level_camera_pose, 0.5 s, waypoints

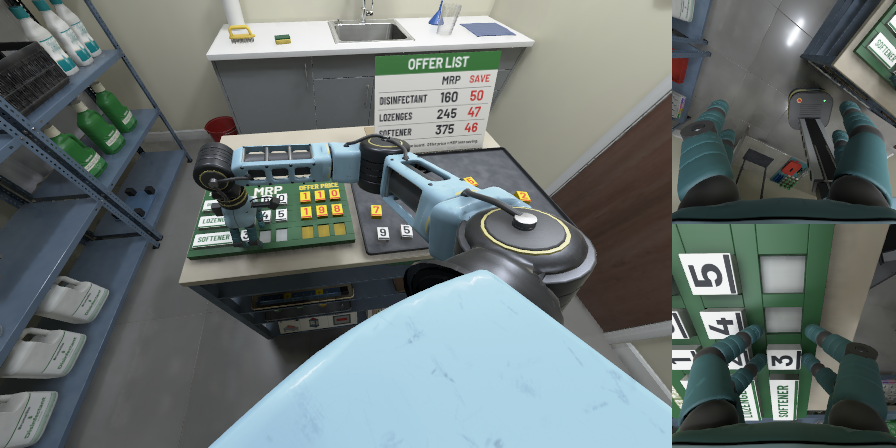R -215 491 318, 0 100 0, 12 0 -99, 43, tips 19 -30 131, 19 29 131, -19 28 131, -19 -28 131. L -478 251 73, 0 100 0, 77 0 64, 112, tips 19 66 131, 19 -66 131, -19 -66 131, -19 66 131. Base. Head -40 54. Camera 528, 0 81 58, 100 0 0
R446623330500600500512500401043t500500500i500500500m500500500r500500500 L381563268500600500577500564112t500500500i500500500m500500500r500500500 B500500500 E500500

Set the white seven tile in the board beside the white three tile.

R446621330500600500512500401046t500499500i500502500m500503500r500497500
